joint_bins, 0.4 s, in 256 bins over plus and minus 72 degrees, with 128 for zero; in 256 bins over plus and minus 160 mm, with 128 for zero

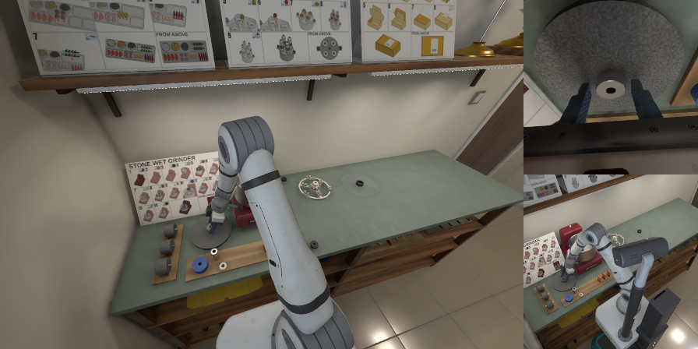R joints -15 38 113 49 31 64, 535 215 41, 1 41 -91, -100 3 0, 51. Torso joints 548. Base. Camera 6 127 731, 75 -21 -63, -27 -96 0

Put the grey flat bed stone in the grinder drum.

128 130 128 130 127 126 118 128 128 128 128
